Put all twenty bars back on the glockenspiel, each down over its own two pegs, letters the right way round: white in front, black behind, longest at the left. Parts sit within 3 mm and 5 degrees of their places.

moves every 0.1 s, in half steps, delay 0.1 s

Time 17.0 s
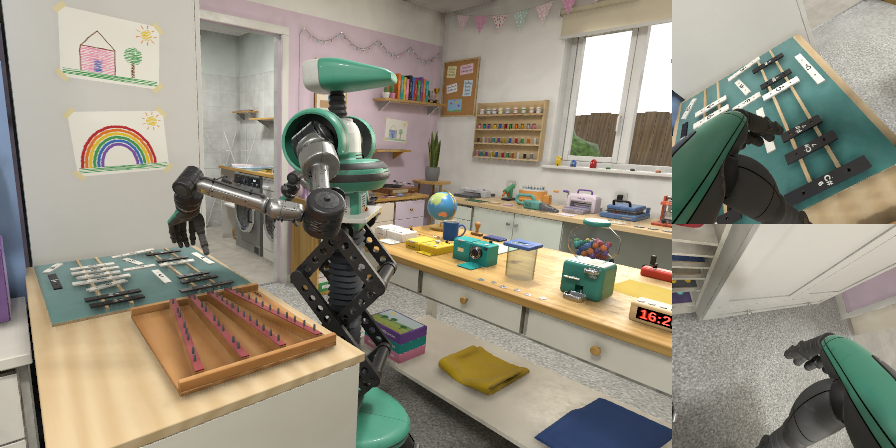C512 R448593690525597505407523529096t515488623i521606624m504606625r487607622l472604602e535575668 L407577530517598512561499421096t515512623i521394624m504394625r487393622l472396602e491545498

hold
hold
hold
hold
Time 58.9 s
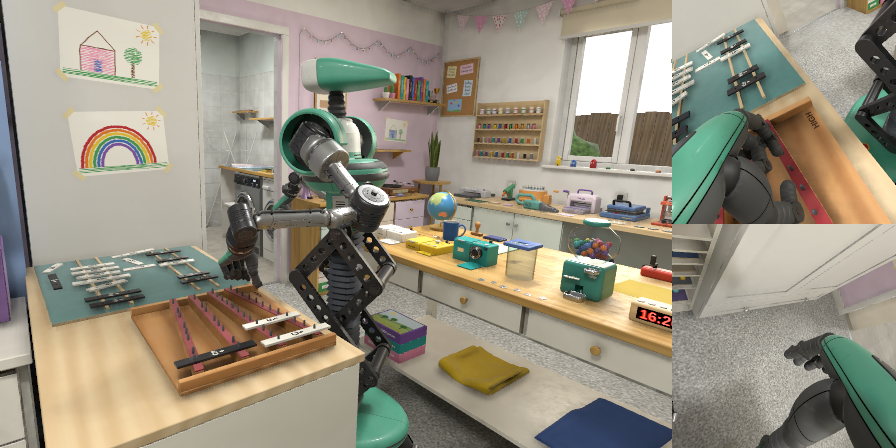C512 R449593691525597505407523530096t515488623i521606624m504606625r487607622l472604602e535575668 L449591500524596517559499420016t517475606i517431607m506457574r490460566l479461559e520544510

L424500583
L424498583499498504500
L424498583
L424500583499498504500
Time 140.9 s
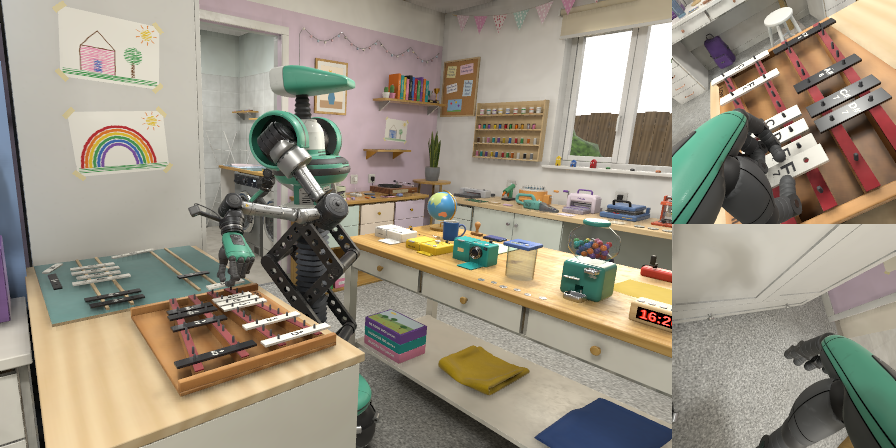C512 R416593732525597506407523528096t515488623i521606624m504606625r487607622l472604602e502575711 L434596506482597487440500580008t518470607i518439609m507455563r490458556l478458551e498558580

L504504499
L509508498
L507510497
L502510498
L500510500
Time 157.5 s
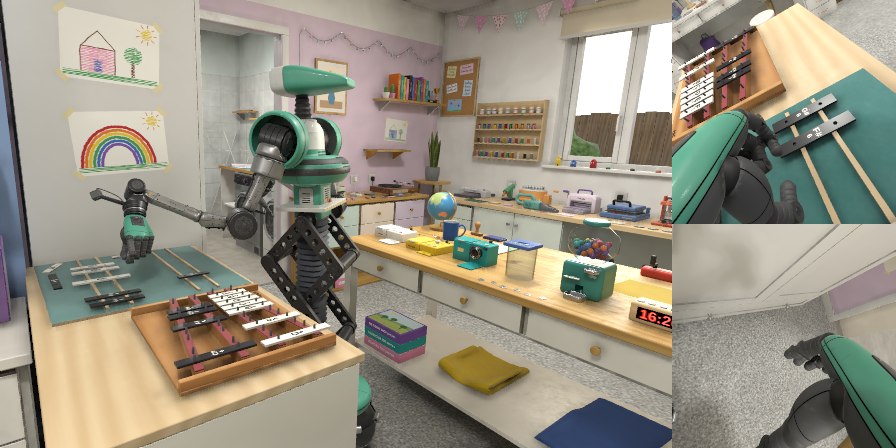C512 R416593732525597506407523528096t515488623i521606624m504606625r487607622l472604602e502575711 L353591536484598487438501579016t517475606i517431608m507457574r490459566l479461560e420569590

L428528555
L443542542500498500500
L467542524
L488532510
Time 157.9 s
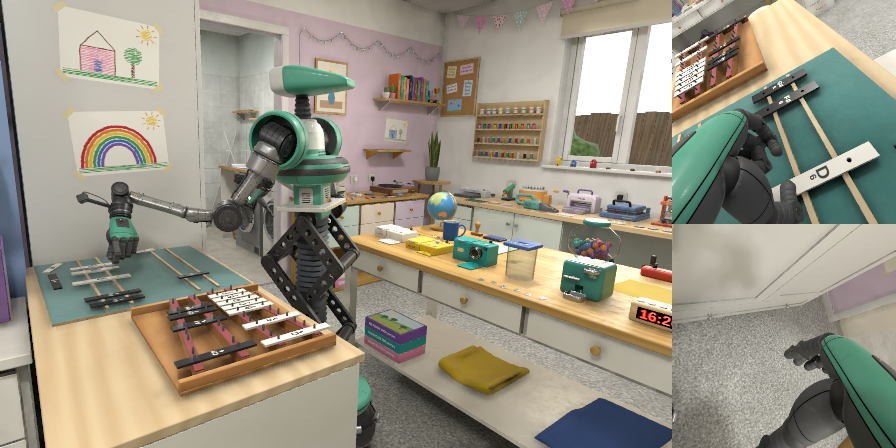C512 R416593732525597506407523528096t515488623i521606624m504606625r487607622l472604602e502575711 L339598547485598487438501578016t517475606i517431608m507457574r490459566l479461560e412565595

L500518502
hold
hold
hold
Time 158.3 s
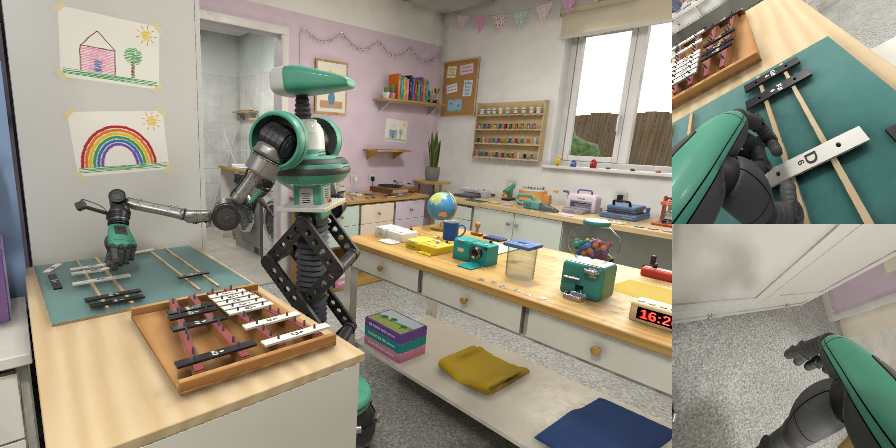C512 R416593732525597506407523528096t515488623i521606624m504606625r487607622l472604602e502575711 L338601547484598487438500578016t517475606i517431608m507457574r490459566l479461560e412565595

L494504491
L489510482502502500500
L485516474
L482522470500502502500
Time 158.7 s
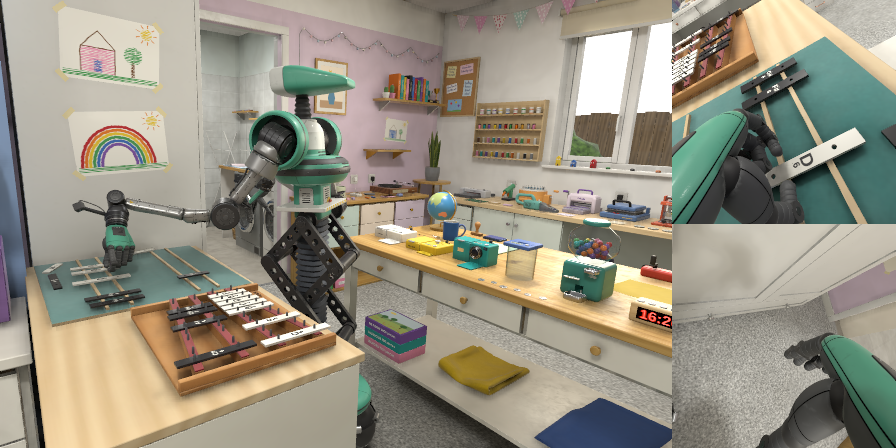C512 R416593732525597506407523528096t515488623i521606624m504606625r487607622l472604602e502575711 L337603545484598488439500579016t517475606i517431608m507457574r490459566l479461560e410563593

L488522479
L496520491
L498512498
hold
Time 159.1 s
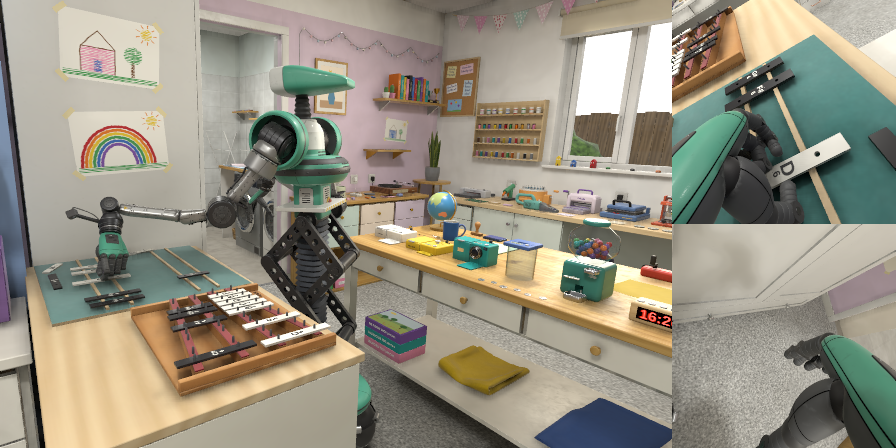C512 R416593732525597506407523528096t515488623i521606624m504606625r487607622l472604602e502575711 L335608541483598488439500579016t517475606i517431608m507457574r490459566l479461560e409562592

hold
Lt500497500i500503500
Lt501495500i501505500
hold
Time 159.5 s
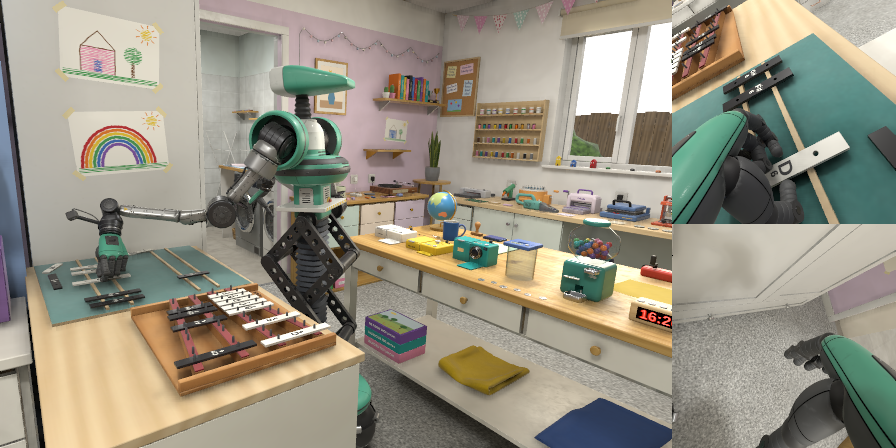C512 R416593732525597506407523528096t515488623i521606624m504606625r487607622l472604602e502575711 L335608541483598488439500579012t517473606i517434608m507457574r490459566l479461560e409562592

Li500505500
Lt500498500i500505500
Li501505500
Lt500502500i500501500
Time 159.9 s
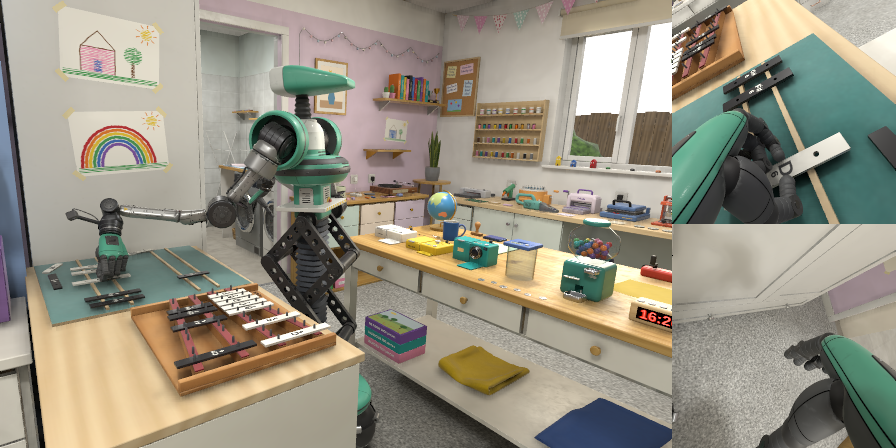C512 R416593732525597506407523528096t515488623i521606624m504606625r487607622l472604602e502575711 L335608541483598488439500579008t518470607i518438608m507457574r490459566l479461560e409562592

Lt500498498i500503498m500500499r500500499l500500499
Lt501493496i501506496m500500497r500500497l501500497
Lt501491496i502508495
Lm500500497r499500497l501500497
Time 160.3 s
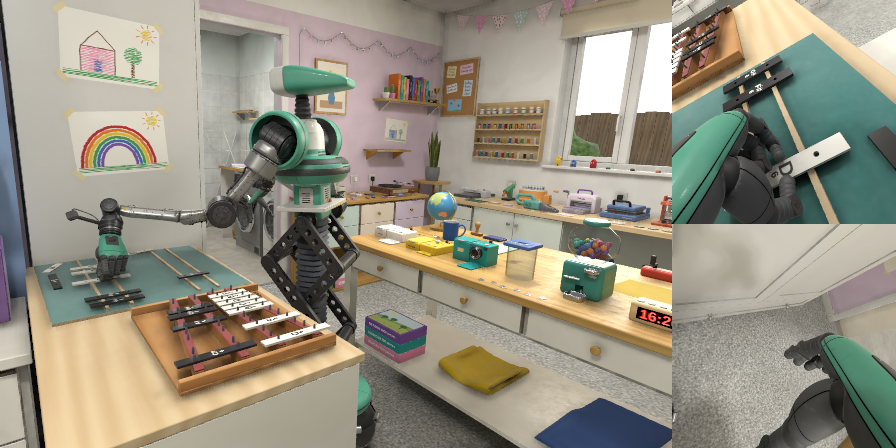C512 R416593732525597506407523528096t515488623i521606624m504606625r487607622l472604602e502575711 L335608541483598488439500579007t518470606i518438608m507457571r491460563l479461558e409562592

Lt500491496i502511495m500500497r499500497l500500497
Lm500500497
Lm500500497r500499497l500500498
Lm500500497l501499498
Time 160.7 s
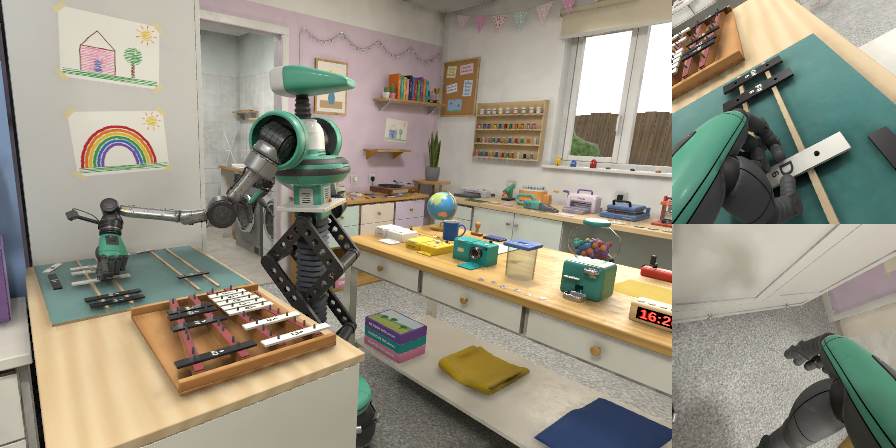C512 R416593732525597506407523528096t515488623i521606624m504606625r487607622l472604602e502575711 L335608541483598488439500579007t518470607i518438608m507456568r490459560l479461555e409562592

L500498500
L500488500m500500497r500499498l500499498
L502472498
L511448494
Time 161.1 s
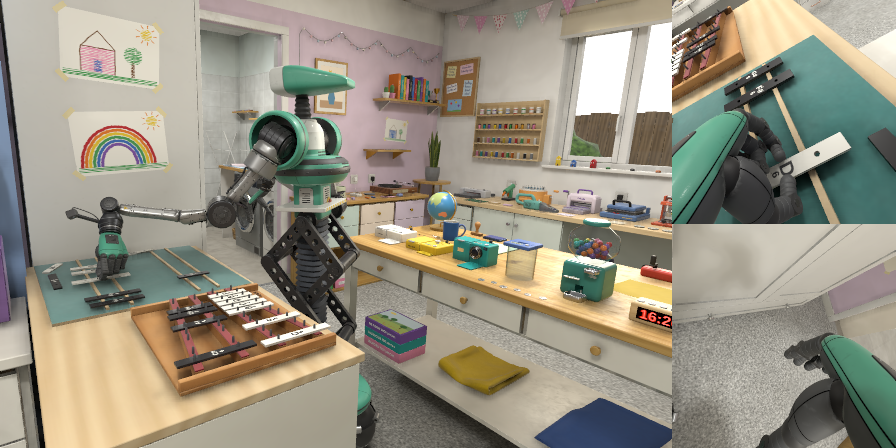C512 R416593732525597506407523528096t515488623i521606624m504606625r487607622l472604602e502575711 L335605541483598488439499579007t518470607i518439608m507456564r490458557l479459552e409562592

L527432487m500499499r500499498l500499499
L553436472500502500500
L574452458e545528491
L588474448e554530495
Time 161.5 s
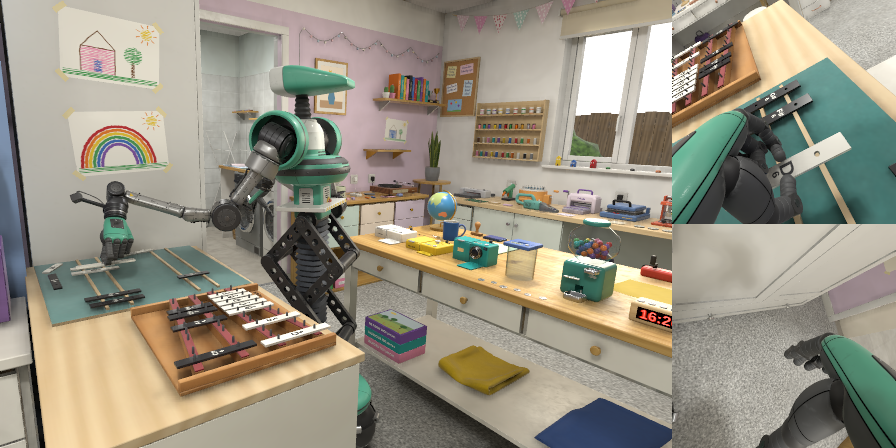C512 R416593732525597506407523528096t515488623i521606624m504606625r487607622l472604602e502575711 L345592535483598488440499580008t518470607i518439608m507455563r490457556l478458551e415566590

L592492447e561530490
L594498447
L594500447498500500500e571522473
L593498445e573518472
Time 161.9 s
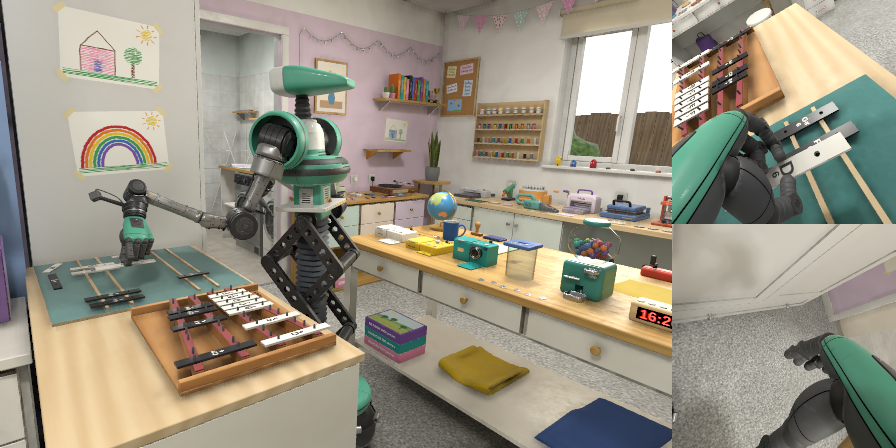C512 R416593732525597506407523528096t515488623i521606624m504606625r487607622l472604602e502575711 L365591524482598488440499580008t518470607i518439608m507455563r490457556l478458551e430572587

L593498445e567514479
L592498447e564510488
L592498447e561506490
L592500447
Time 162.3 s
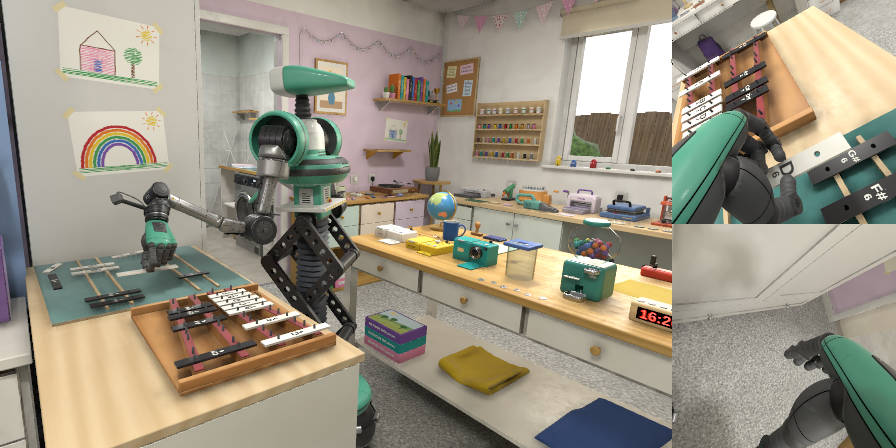C512 R416593732525597506407523528096t515488623i521606624m504606625r487607622l472604602e502575711 L385591512482598488440499580008t518470607i518439608m507455563r490457556l478458551e444574583

L592500447498500500500
L592498447
L594498447e555498493
L595498446e555496491
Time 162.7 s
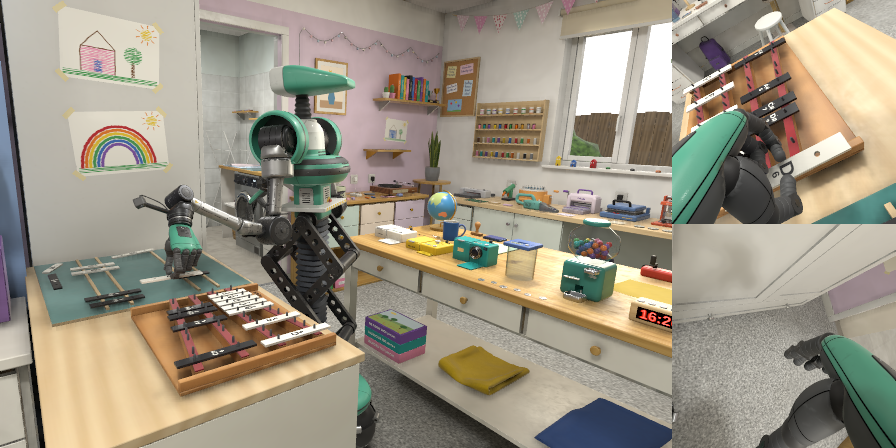C512 R416593732525597506407523528096t515488623i521606624m504606625r487607622l472604602e502575711 L405591500482598488440499580008t518470607i518439608m507455563r490457556l478458551e455575582

L593500445498500500500e551494492
L592498447
L592498447
L592498447
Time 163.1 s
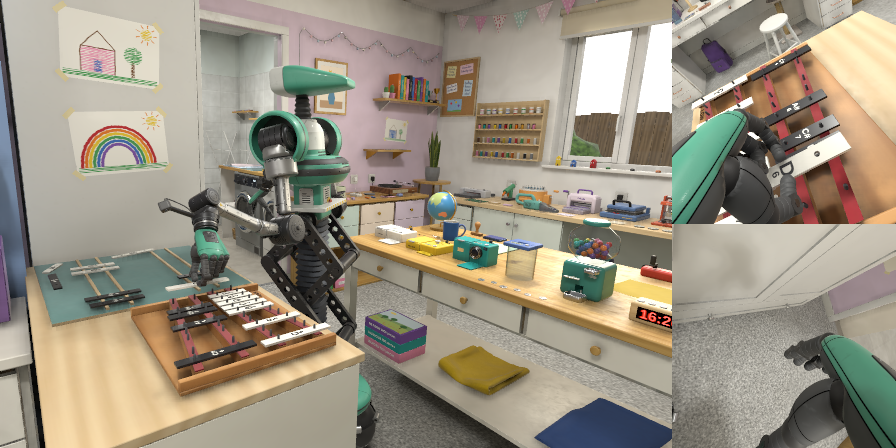C512 R416593732525597506407523528096t515488623i521606624m504606625r487607622l472604602e502575711 L426591489482598487440499580008t518470607i518439608m507455563r490457556l478458551e465573580

L592500447e542486486
L593498445498502500500e538486485
L593498445e523488486
L592498447
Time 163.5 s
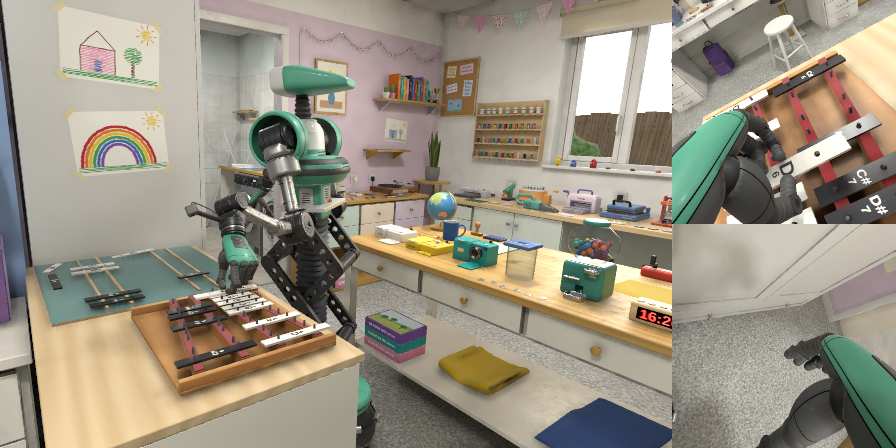C512 R416593732525597506407523528096t515488623i521606624m504606625r487607622l472604602e502575711 L446591477482598487440500580008t518470607i518439608m507455563r490457556l478458551e472571577

L592498447
L592500447
L590502447
L585508452
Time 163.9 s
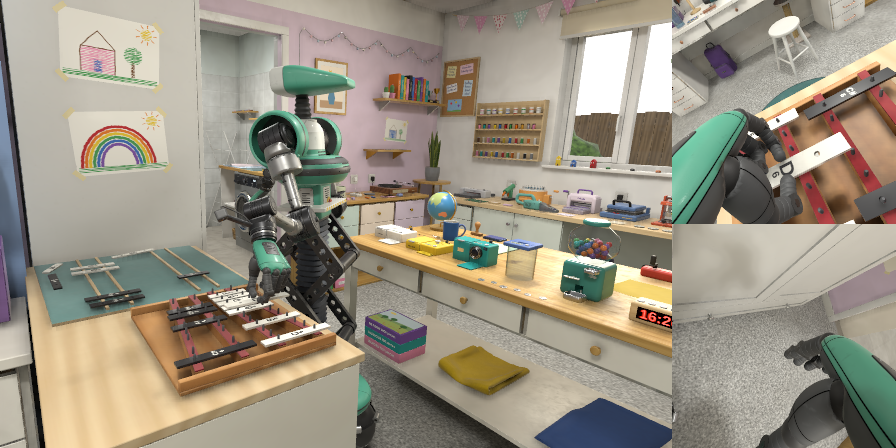C512 R416593732525597506407523528096t515488623i521606624m504606625r487607622l472604602e502575711 L466591465482598487440499580008t518470607i518439608m507455563r490457556l478458551e478566572

L574514458498500500500
L549520471
L523520486
L507512495
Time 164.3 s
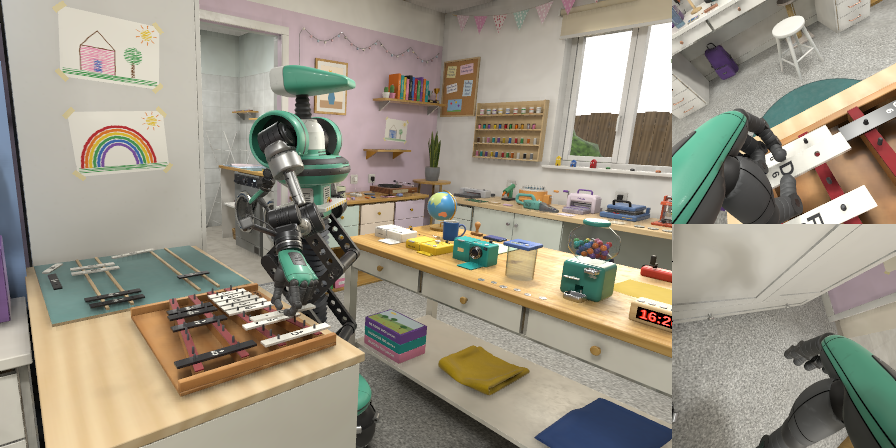C512 R416593732525597506407523528096t515488623i521606624m504606625r487607622l472604602e502575711 L477595459482597487441500580008t518470607i518439608m507455563r490457556l478458551e480563568

hold
hold
hold
L504508499500500498500
L509516496502502498500
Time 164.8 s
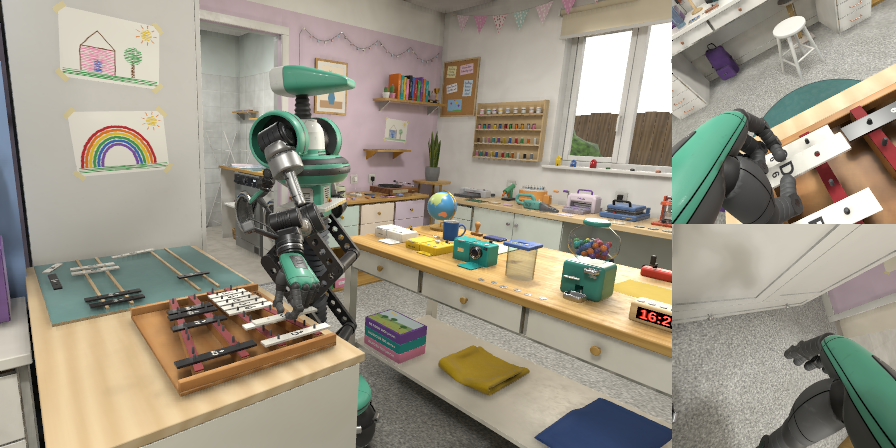C512 R416593732525597506407523528096t515488623i521606624m504606625r487607622l472604602e502575711 L478596458482597487440500580008t518470607i518439608m507455563r490457556l478458551e480563568

L507514495
L503510496
L500510500
L500510502
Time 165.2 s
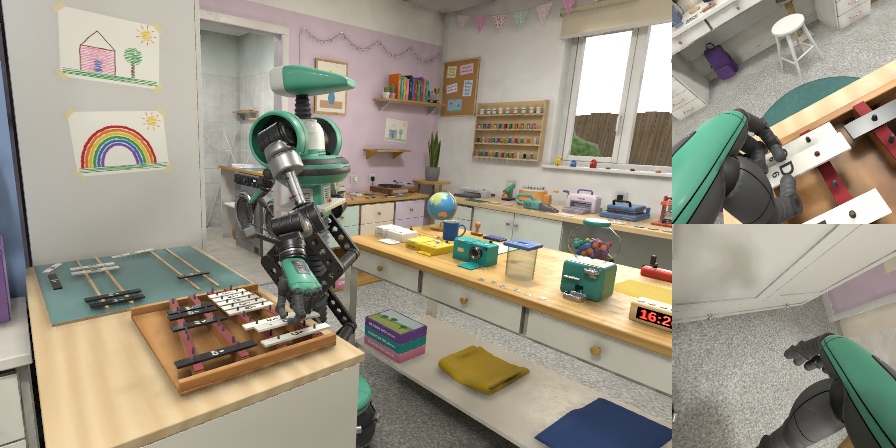C512 R416593732525597506407523528096t515488623i521606624m504606625r487607622l472604602e502575711 L479599458483598488441500581008t518470607i518439608m507455563r490457556l478458551e480563568

L500510502
L500510500
L500508500
L500506500t499493496i501508496
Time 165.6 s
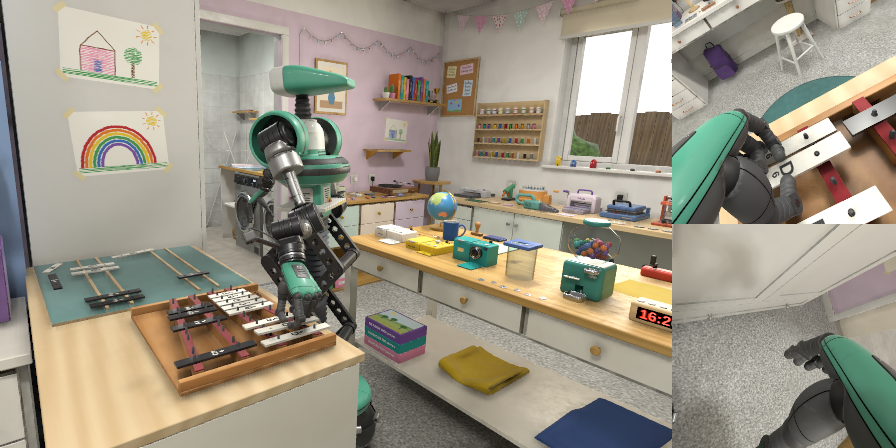C512 R416593732525597506407523528096t515488623i521606624m504606625r487607622l472604602e502575711 L479601458483598488441500581008t518470607i518439608m507455563r490457556l478458551e480564568

L500504500t500498499i500503499
Lt500501500i500499500
Lt500502500
Lt500503500i500497500
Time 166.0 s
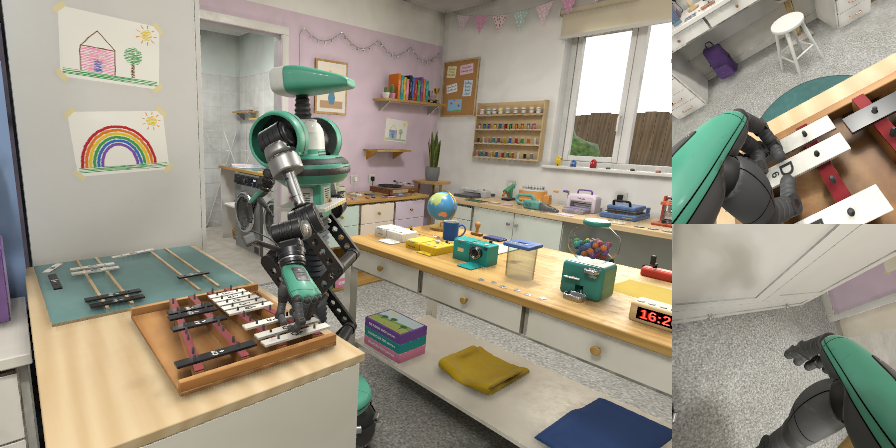C512 R416593732525597506407523528096t515488623i521606624m504606625r487607622l472604602e502575711 L479602458483598488441500581008t518470607i518438608m507455563r490457556l478458551e480564568

Lt499504500i499494500m500501504r500502502l500501502
Lm500501507r500502506l500501503
Lt499501499m500501507r500501505l501503504
Lm500500506r500500503l501501505
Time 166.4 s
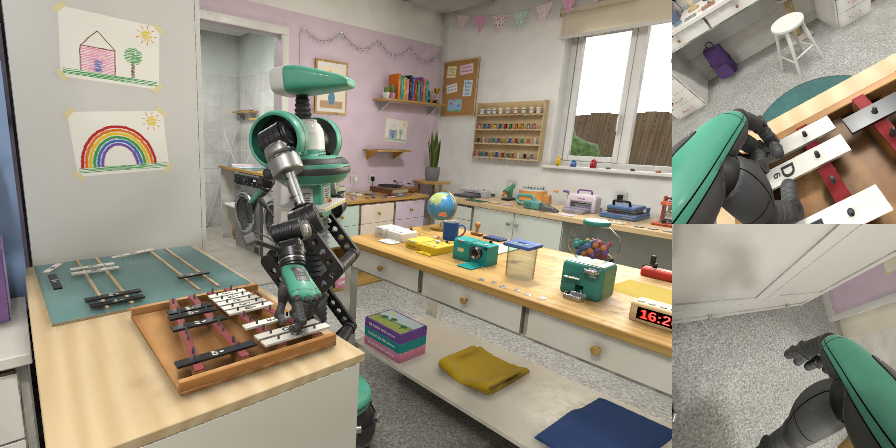C512 R416593732525597506407523528096t515488623i521606624m504606625r487607622l472604602e502575711 L479602458483598488441500581015t517474607i517433608m507457569r490459560l478460554e480564568

Lr500500502
Lm499500503r500500502l500500503
Lr500500502
Lm500500501r500500502l500500502
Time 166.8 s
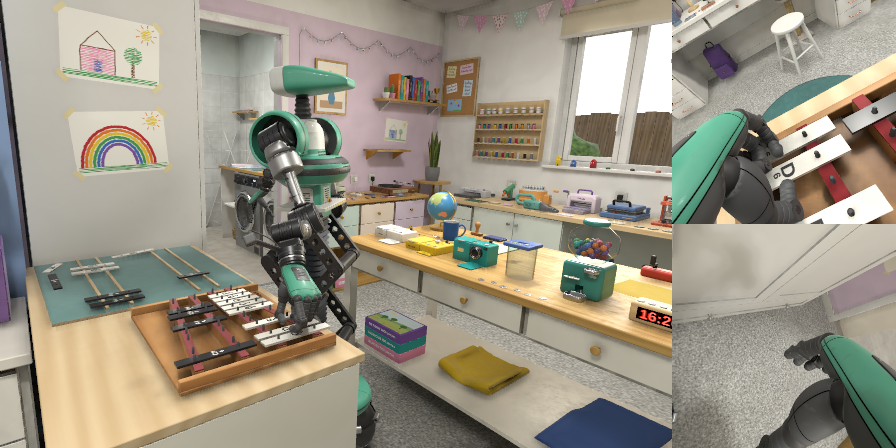C512 R416593732525597506407523528096t515488623i521606624m504606625r487607622l472604602e502575711 L479602458483598488441500581015t517474606i517432608m506457574r490459563l478461559e480564568

L500498500t500501500i500499499r500500502
L500486500r500500502
L495472503
L475458511500506500500
L453452523500512500500e509502508
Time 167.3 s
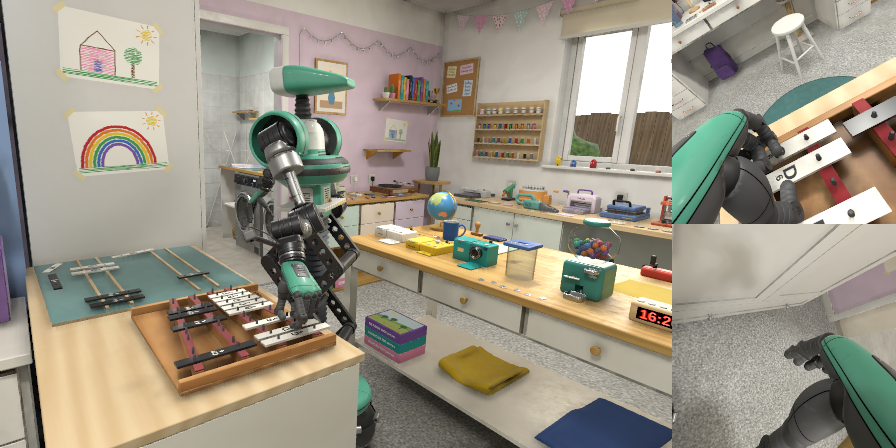C512 R416593732525597506407523528096t515488623i521606624m504606625r487607622l472604602e502575711 L478598458483598488441500581016t517475606i517431607m506457574r490459566l478461560e480563568

L428462534500518500500
L412480542500524498500
L403494546502526500500
L401498545502526500500
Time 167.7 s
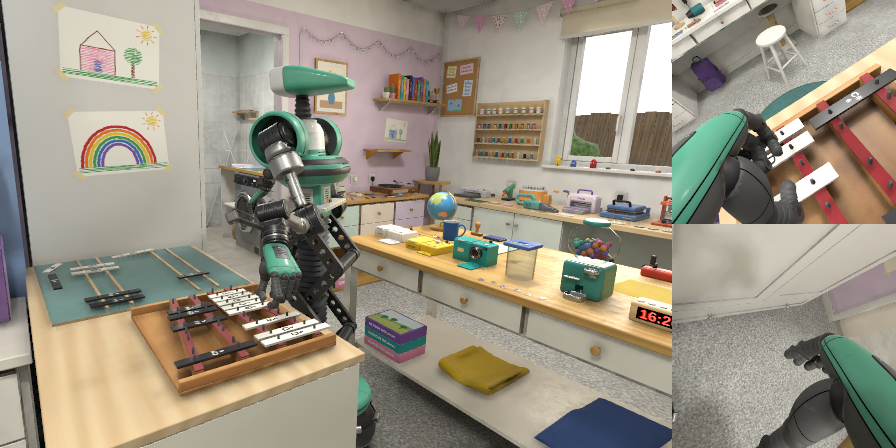C512 R416593732525597506407523528096t515488623i521606624m504606625r487607622l472604602e502575711 L462591466482598490454501589016t517475606i517431607m506457574r490459566l478461560e479566573

L401500545500526500500
L401500545500526500500
L401500545502526500500
L402500543502526500500
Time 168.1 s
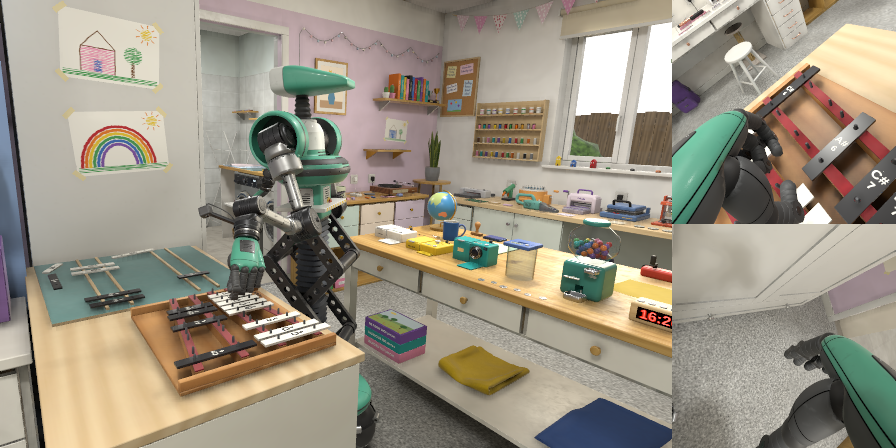C512 R416593732525597506407523528096t515488623i521606624m504606625r487607622l472604602e502575711 L440591476481598494471500596016t517475606i517431607m506457574r490459566l478461560e476569577

L402500543500526500500e487506504
L401500545500524502500e485504501
L403498546502524502500
L403498546502526500500
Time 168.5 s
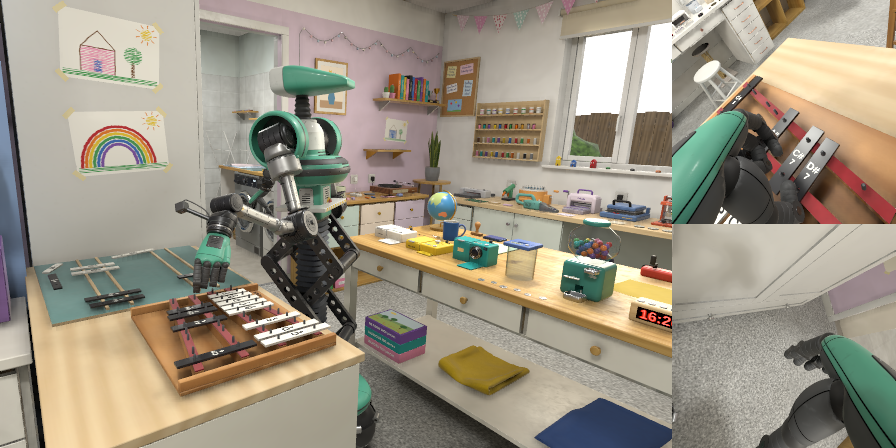C512 R416593732525597506407523528096t515488623i521606624m504606625r487607622l472604602e502575711 L419591485479598498489500599016t517475606i517431607m506457574r490459566l478461560e472570577

L403500544500526500500
L402500543500526500500
L402498543500526500500
L402500543500524502500
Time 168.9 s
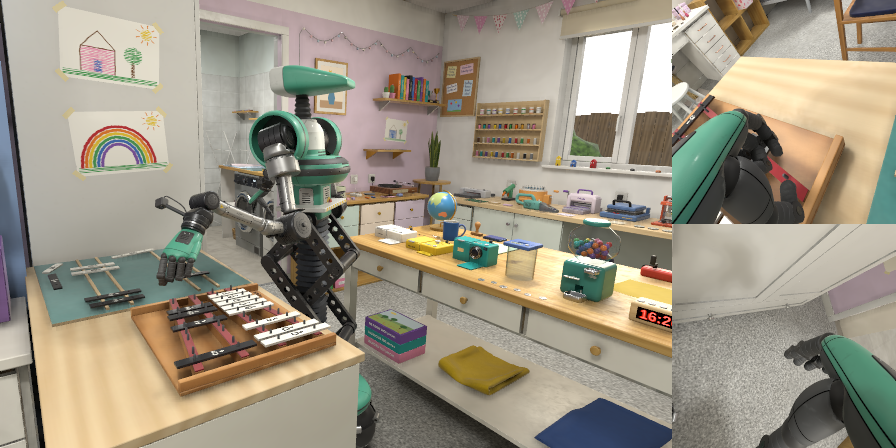C512 R416593732525597506407523528096t515488623i521606624m504606625r487607622l472604602e502575711 L397591495480598502509500600016t517475606i517431607m506457574r490459566l478461560e465571575

L402500543500524502500
L401498545502526500500
L401498545502526500500e460494478
L402500543500524502500
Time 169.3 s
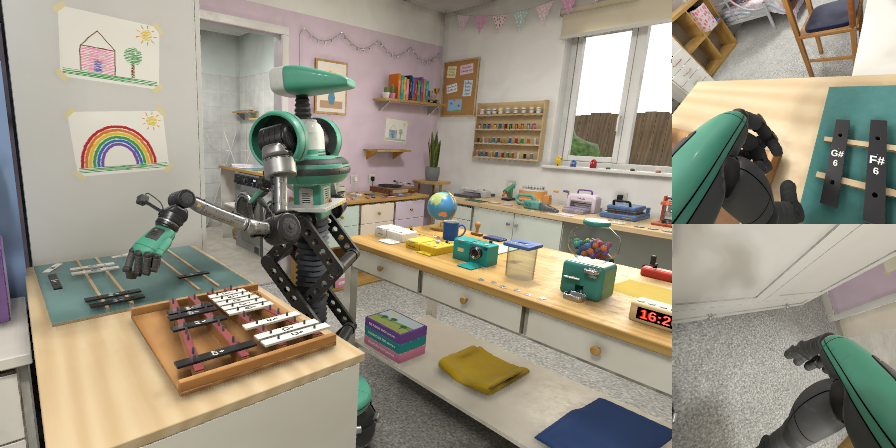C512 R416593732525597506407523528096t515488623i521606624m504606625r487607622l472604602e502575711 L376591505481598506528499596016t517475606i517431607m506457574r490459566l478461560e456571572

L402498543500524502500
L401498545500526500500
L403498546500526500500
L403498544500524502500
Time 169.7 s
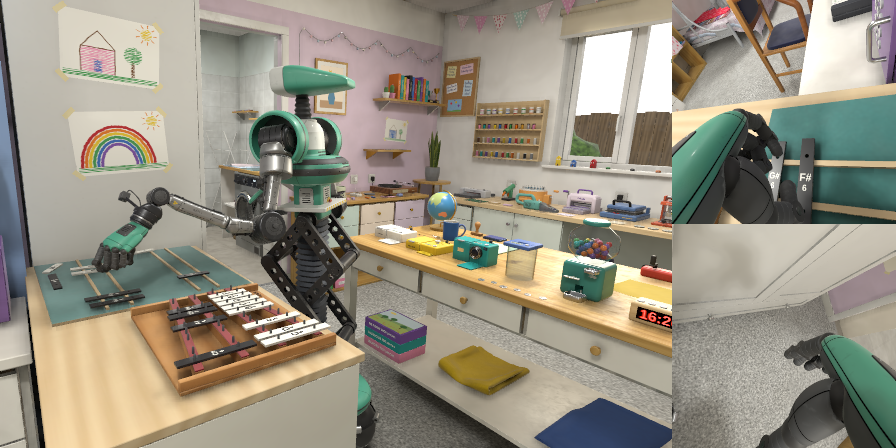C512 R416593732525597506407523528096t515488623i521606624m504606625r487607622l472604602e502575711 L354591515482598510545499589016t517475606i517431607m506457574r490459566l478461560e445569568

L402498543500524502500
L402500543500526500500
L402498543500524502500
L401500545502524502500
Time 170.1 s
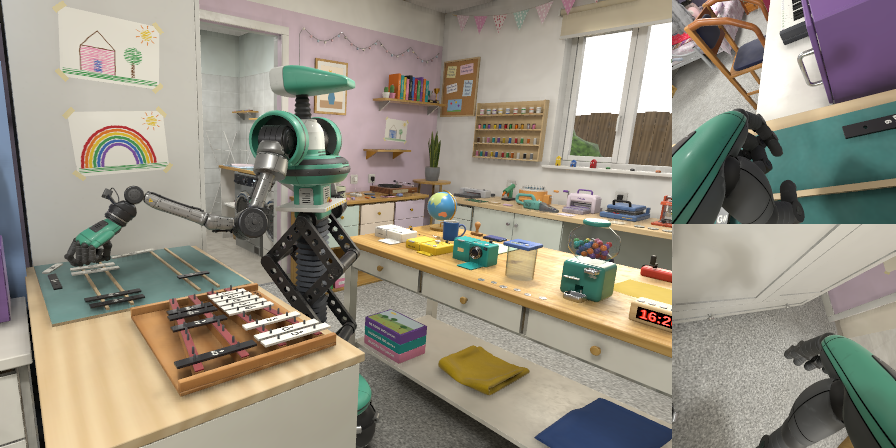C512 R416593732525597506407523528096t515488623i521606624m504606625r487607622l472604602e502575711 L333591525485598513561499579016t517475606i517431607m506457574r490459566l478461560e431565566

L402506543502524502500
L406514542500524502500
L422534535500520502500
L440550525500514502500
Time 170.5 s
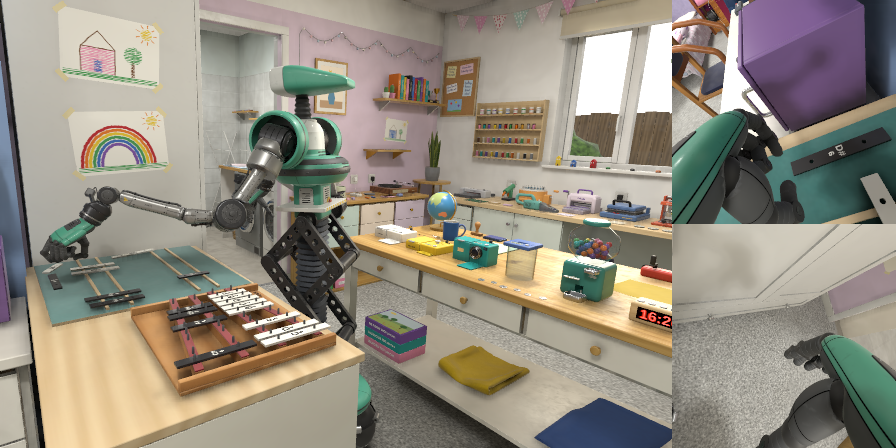C512 R416593732525597506407523528096t515488623i521606624m504606625r487607622l472604602e502575711 L313594534487598516574499567016t517475606i517431607m506457574r490459566l478461560e416558567

L466550516500508502500
L488536508
L500518502
hold
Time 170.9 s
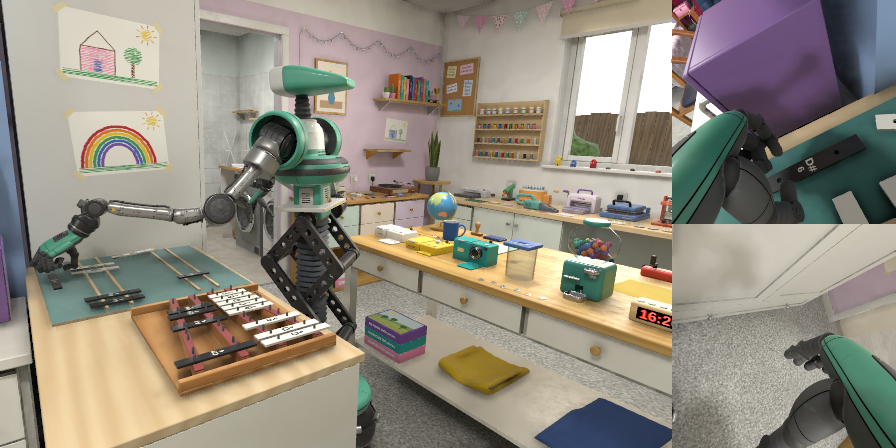C512 R416593732525597506407523528096t515488623i521606624m504606625r487607622l472604602e502575711 L307603537488598516578500563016t517475606i517431607m506457574r490459566l478461560e413557569

L500500500
hold
L498502502
L495506505
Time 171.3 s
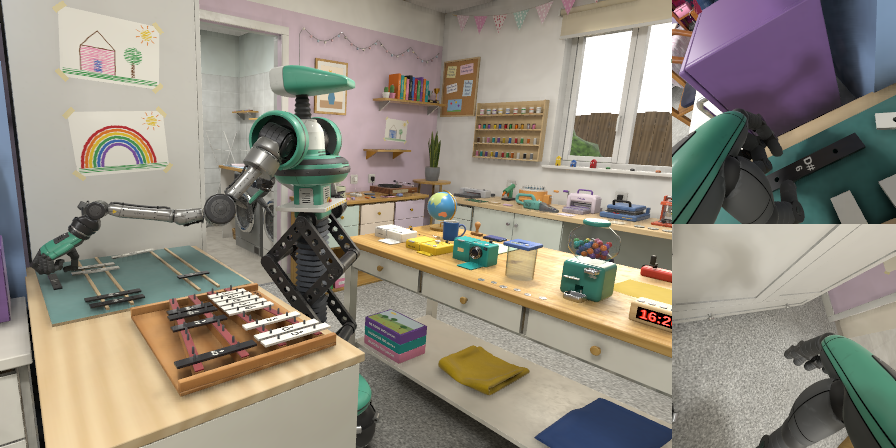C512 R416593732525597506407523528096t515488623i521606624m504606625r487607622l472604602e502575711 L306603537487598516577500563016t517475606i517431607m506457574r490459566l478461560e413557569

L488514508
L481524513500502500500
L478532516
L484528511
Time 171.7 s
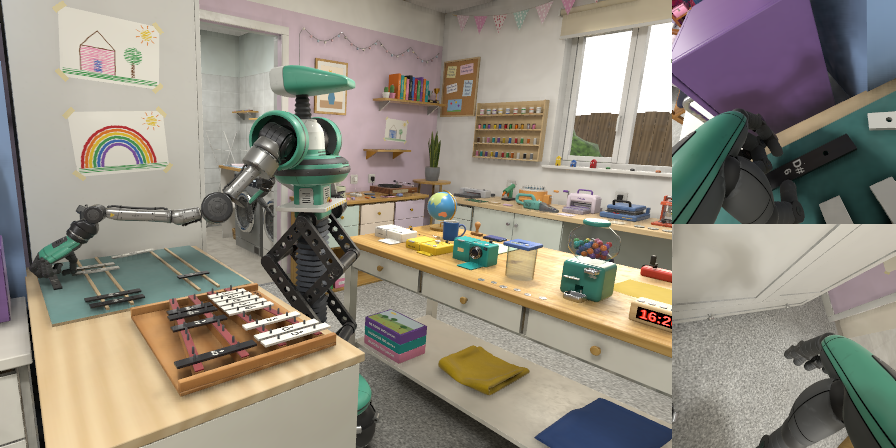C512 R416593732525597506407523528096t515488623i521606624m504606625r487607622l472604602e502575711 L303608540488598516578500562016t517475606i517431607m506457574r490459566l478461560e409556571

L493522505
L500512500
hold
Lt500497500i500502500
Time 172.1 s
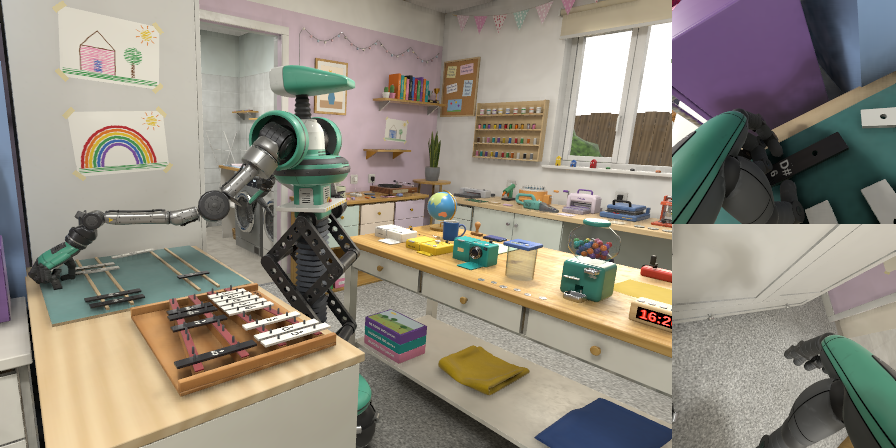C512 R416593732525597506407523528096t515488623i521606624m504606625r487607622l472604602e502575711 L302611540487598516578500562016t517475606i517431607m506457574r490459566l478461560e408555572

Lt500495500i500505500
hold
Li500505500
Li500505500
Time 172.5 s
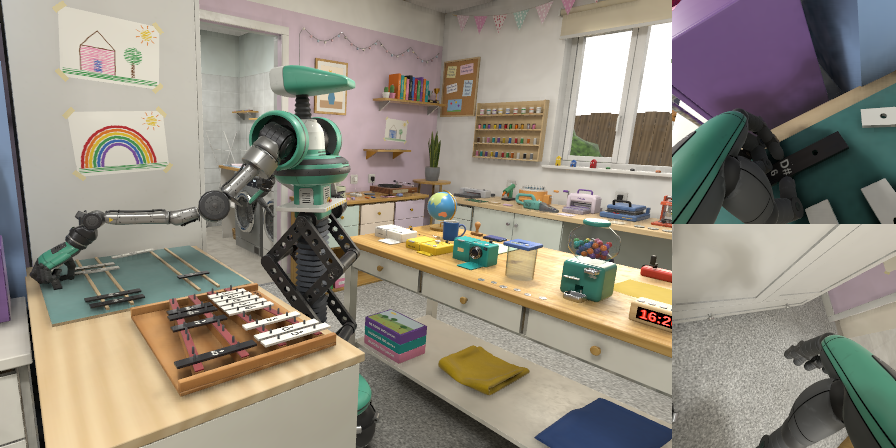C512 R416593732525597506407523528096t515488623i521606624m504606625r487607622l472604602e502575711 L302611540487598516578500562009t517471606i518436607m506457574r490459566l478461560e408555572

Lt500498500
Lt500497500i500499500
Lt500499499i500503499l500500499
Lt500498498i501504498m500500498r500500498l501500498
Lt500497499i501505498m500500497r500500497l501500497
Li501505498m500500497
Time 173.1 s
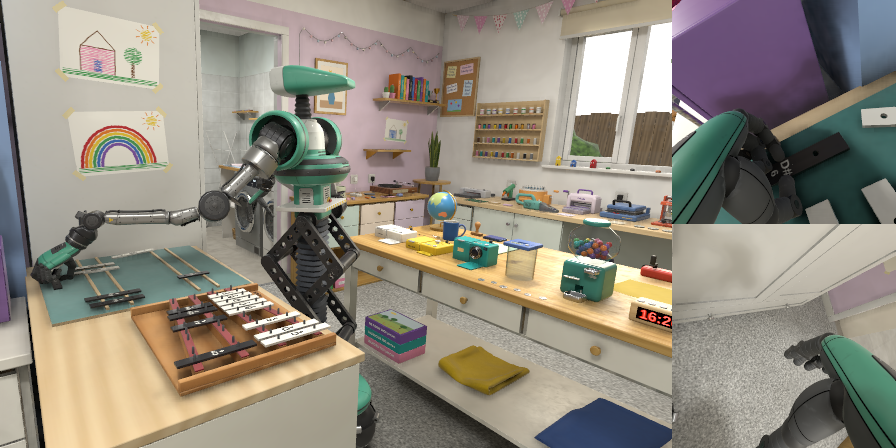C512 R416593732525597506407523528096t515488623i521606624m504606625r487607622l472604602e502575711 L302611540487598516578500562008t518470606i518438608m507457572r490459564l479461558e408555572

Lt500496499i501506498m500500497r500500497l500500498
Lt500495498i501507497m500500497l500500498
L498500500m500500497r500500497l500500498
L498490500t500494497i501508496m500500497l500499498
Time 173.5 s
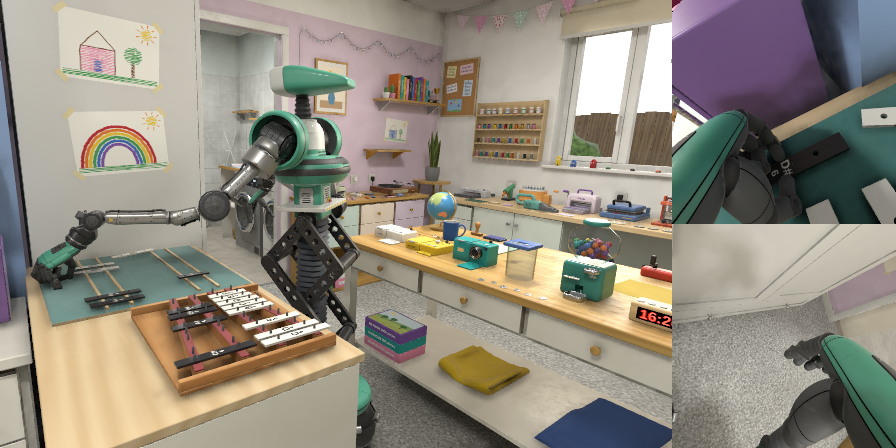C512 R416593732525597506407523528096t515488623i521606624m504606625r487607622l472604602e502575711 L302611540487598516578500562007t517470606i518438608m507457568r490460561l479461555e408555572

L500474498
L507446495500498500500m500500497r499499498l500499498
L521424488500494500500t500497498i501505498l500499498
L542424472500488500500i501506498m500499498r500499498
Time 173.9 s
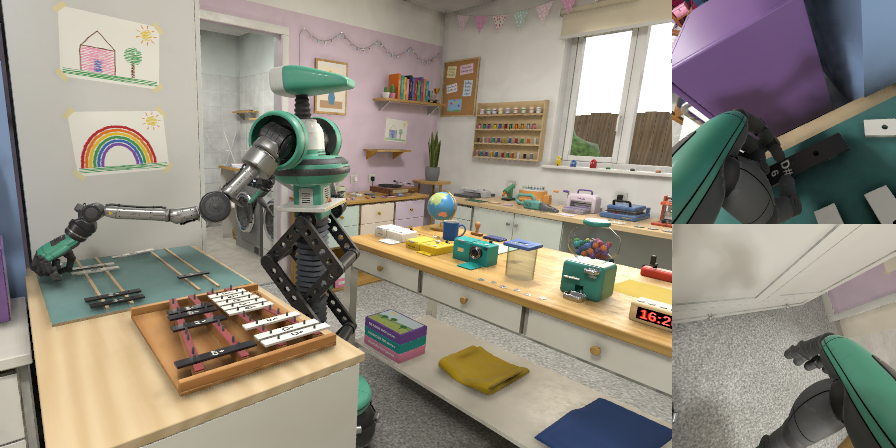C512 R416593732525597506407523528096t515488623i521606624m504606625r487607622l472604602e502575711 L304601539487598516577500564007t518470607i518438608m507457565r490459558l478459553e411556570

L564438456500482500500t500496497i501507497m500499498r500499498l500499498
L578462446502478500500t500495497i501508496
L586484440502474500500t501494497i502509496m500499499r500499499
L590496438500472498500t501493496i502510495
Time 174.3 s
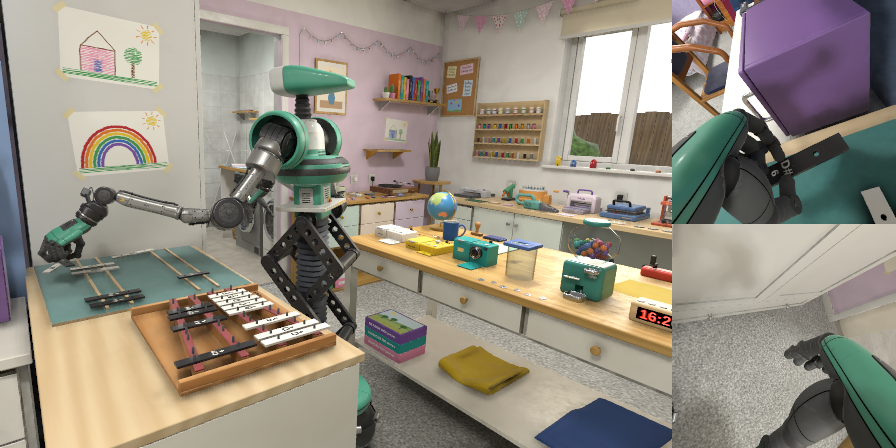C512 R416593732525597506407523528096t515488623i521606624m504606625r487607622l472604602e502575711 L319592528483598514565500576008t518470607i518438608m507455563r490458556l478458551e422561566

L590500436500472498500t500492496
L590500436500474498500
L590500436500472500500e555514491
L590500436500472500500
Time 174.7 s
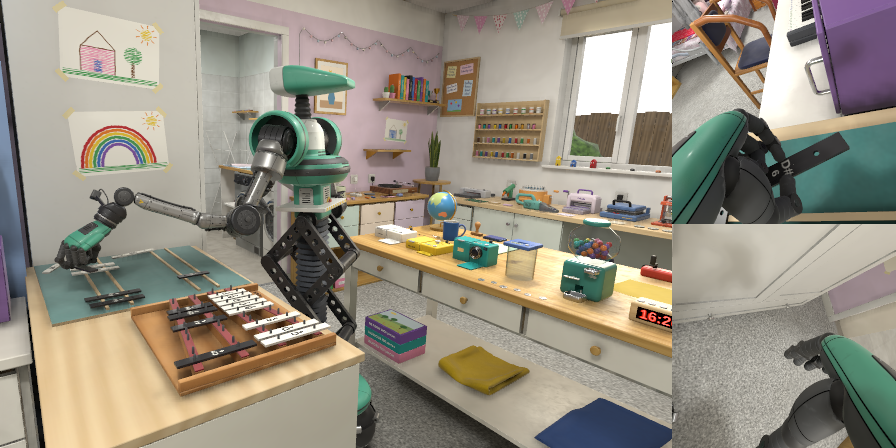C512 R416593732525597506407523528096t515488623i521606624m504606625r487607622l472604602e502575711 L338592514481598510548500588008t518470607i518438608m507455563r490458556l478458551e434565565

L590500436500472498500
L588500438500472498500
L588502438500472500500
L588500438500474500500
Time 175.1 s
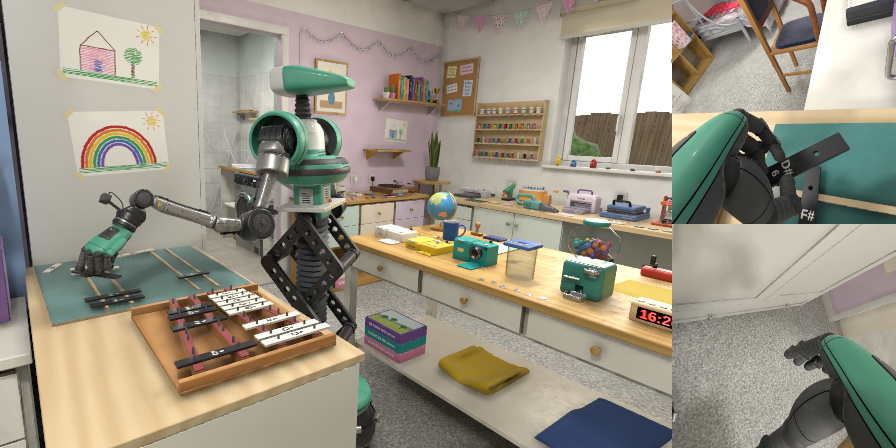C512 R416593732525597506407523528096t515488623i521606624m504606625r487607622l472604602e502575711 L357592500479598507529500596008t518470607i518438608m507455563r490458556l478458551e444568565

L588500436500474500500
L588500436500472500500t500493496i502509495
L588500438500472498500t500494497i501508496e530498494
L587500440500472498500t500493496i501509495e528496491
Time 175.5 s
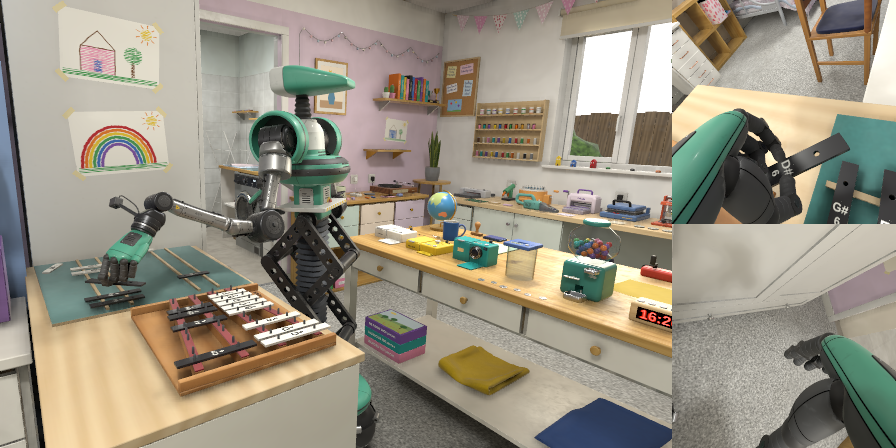C512 R416593732525597506407523528096t515488623i521606624m504606625r487607622l472604602e502575711 L376592487478598503509499600008t518470607i518438608m507455563r490458556l478458551e450568565

L588498438500472500500t500492496i502510495e524496493
L588500438500472500500t500493496i502509495
L588500438498474500500t500494497i502508496
L586500438498472500500t500493496i501509495
